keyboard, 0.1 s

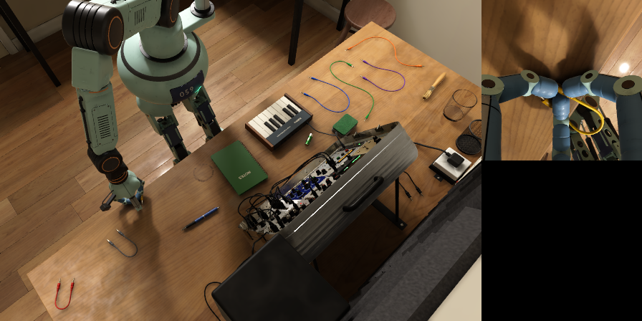R -373 1098 480, 8 99 -11, -57 14 81, 7, tips 0 -13 131, 9 4 133, -9 5 132. Base. Camera 1099, -2 87 50, 100 3 0

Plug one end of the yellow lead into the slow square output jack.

> r8 x7
